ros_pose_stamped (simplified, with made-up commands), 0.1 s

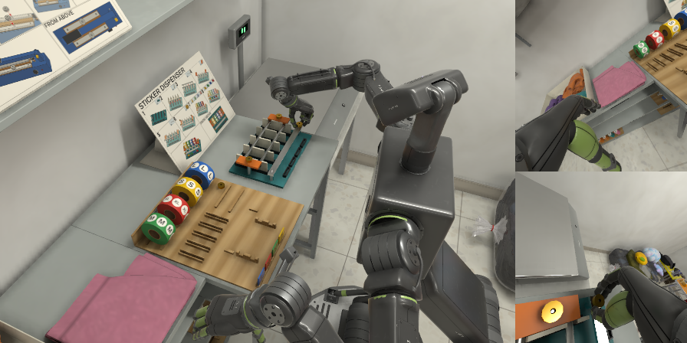R 394 -500 846, 0 0 -100, -70 -72 0, 20, tips 16 29 124, 24 64 125, 6 65 124, -10 42 56, -22 42 51. L 311 439 1019, -1 0 -100, -100 0 1, 96, tips 15 12 123, 21 -106 124, 4 -106 125, -13 -107 122, -28 -104 102. Base. Camera 147 783 1792, 23 -70 -68, -95 -31 0
right_pose: {position: {x: 0.3943, y: -0.4999, z: 0.8461}, orientation: {x: 0.926, y: -0.377, z: -0.002, w: 0.000}}
right_gripper: {position: 0.0203}
right_thumb: {thumb_x: 0.0157, thumb_y: 0.0291, thumb_z: 0.1241}
right_index: {index_x: 0.0239, index_y: 0.0639, index_z: 0.1250}
right_middle: {middle_x: 0.0060, middle_y: 0.0650, middle_z: 0.1245}
right_ring: {ring_x: -0.0104, ring_y: 0.0424, ring_z: 0.0560}
right_little: {little_x: -0.0219, little_y: 0.0417, little_z: 0.0510}
left_pose: {position: {x: 0.3107, y: 0.4388, z: 1.0194}, orientation: {x: 0.707, y: -0.707, z: -0.003, w: 0.005}}
left_gripper: {position: 0.0960}
left_thumb: {thumb_x: 0.0151, thumb_y: 0.0120, thumb_z: 0.1231}
left_index: {index_x: 0.0211, index_y: -0.1057, index_z: 0.1242}
left_middle: {middle_x: 0.0040, middle_y: -0.1062, middle_z: 0.1253}
left_ring: {ring_x: -0.0126, ring_y: -0.1069, ring_z: 0.1215}
left_little: {little_x: -0.0282, little_y: -0.1044, little_z: 0.1022}
base: {forward: 0.0000, left: 0.0000, turn_left: 0.000}

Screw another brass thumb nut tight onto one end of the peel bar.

right_pose: {position: {x: 0.3936, y: -0.5003, z: 0.8474}, orientation: {x: 0.977, y: -0.213, z: -0.006, w: -0.002}}
right_gripper: {position: 0.0264}
right_thumb: {thumb_x: 0.0153, thumb_y: 0.0264, thumb_z: 0.1240}
right_index: {index_x: 0.0239, index_y: 0.0671, index_z: 0.1249}
right_middle: {middle_x: 0.0060, middle_y: 0.0682, middle_z: 0.1244}
right_ring: {ring_x: -0.0102, ring_y: 0.0423, ring_z: 0.0561}
right_little: {little_x: -0.0216, little_y: 0.0416, little_z: 0.0510}
left_pose: {position: {x: 0.3107, y: 0.4389, z: 1.0196}, orientation: {x: 0.707, y: -0.707, z: -0.003, w: 0.004}}
